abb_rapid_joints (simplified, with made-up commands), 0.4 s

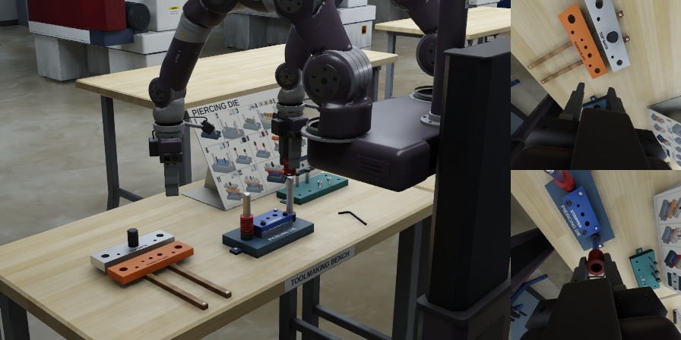R joints -25 30 34 100 0 16 -50, 378 -42 184, 0 0 -100, 97 -26 0, 30. L joints 13 27 48 75 0 29 40, 453 277 185, 1 0 -100, 80 -60 1, 42. Torso joints 918. Base. Camera -702 1198 736, 66 -68 -33, -72 -69 0
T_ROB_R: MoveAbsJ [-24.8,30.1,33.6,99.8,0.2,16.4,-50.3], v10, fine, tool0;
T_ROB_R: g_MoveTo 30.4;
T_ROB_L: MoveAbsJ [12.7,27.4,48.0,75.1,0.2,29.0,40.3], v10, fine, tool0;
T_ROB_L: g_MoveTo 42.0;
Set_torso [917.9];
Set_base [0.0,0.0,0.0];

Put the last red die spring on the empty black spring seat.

T_ROB_R: MoveAbsJ [-24.8,31.7,33.8,98.7,-0.4,16.3,-49.7], v30, fine, tool0;
T_ROB_R: g_MoveTo 0.0;
Set_base [-0.1,0.1,0.0];
